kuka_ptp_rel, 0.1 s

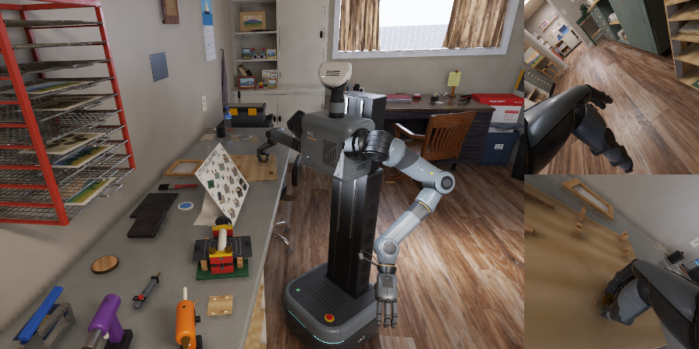R joints -42 14 76 96 53 -63 -16, -79 -735 774, -1 0 -100, 45 -89 0, 20, tips 17 26 124, 25 62 125, 6 61 125, -13 40 66. L joints -52 37 -9 116 -21 -43 84, 241 435 634, 0 0 -100, -71 -70 0, 96, tips 17 13 122, 29 -106 123, 6 -107 125, -18 -107 121. Torso joints 604. Base. Camera 1056 925 1568, -51 -76 -41, -82 57 -4

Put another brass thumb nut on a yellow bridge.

R: GRIP(1.8)
R: SET_thumb({thumb_x 0.5, thumb_y 6.0, thumb_z -3.0})
R: SET_index({index_x 0.0, index_y -3.4, index_z -1.6})
R: SET_middle({middle_x 0.0, middle_y -3.5, middle_z -1.3})
